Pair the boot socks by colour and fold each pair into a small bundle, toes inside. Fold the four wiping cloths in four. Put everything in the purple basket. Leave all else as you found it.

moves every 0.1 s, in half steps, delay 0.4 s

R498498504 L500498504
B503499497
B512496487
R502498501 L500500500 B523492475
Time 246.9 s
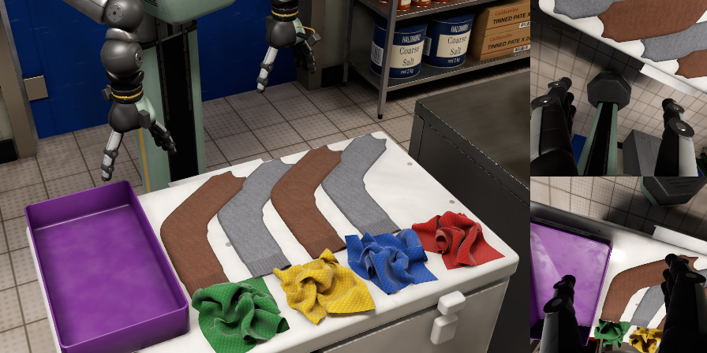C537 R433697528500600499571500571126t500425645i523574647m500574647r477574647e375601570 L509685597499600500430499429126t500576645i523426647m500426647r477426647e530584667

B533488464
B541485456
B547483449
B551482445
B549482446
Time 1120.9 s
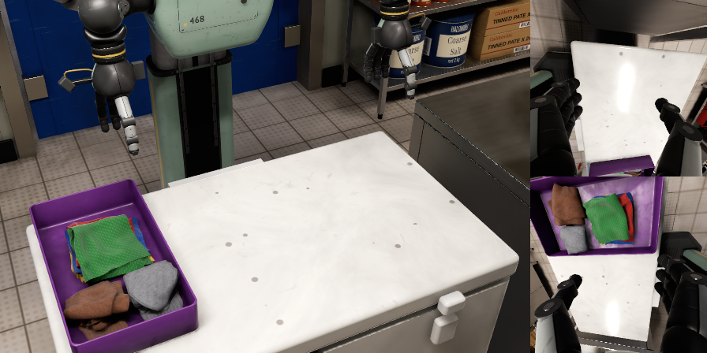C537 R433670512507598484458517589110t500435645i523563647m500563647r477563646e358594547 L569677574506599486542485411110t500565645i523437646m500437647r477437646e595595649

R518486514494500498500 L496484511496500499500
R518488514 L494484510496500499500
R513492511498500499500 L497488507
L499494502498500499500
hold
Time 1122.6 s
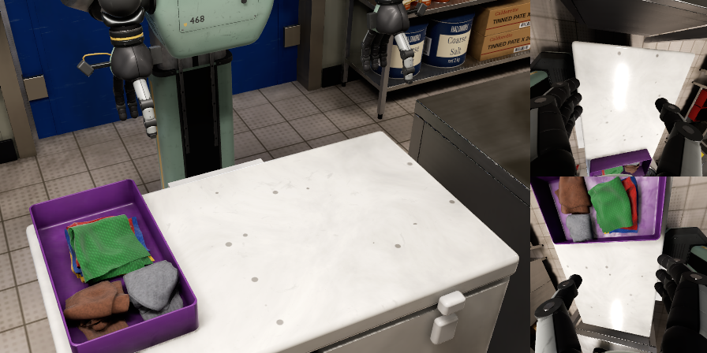C537 R441666517509597479458523588110t500435645i523563647m500563647r477563646e362590547 L567671577509598481542479412110t500565645i523437646m500437647r477437646e595595654

done
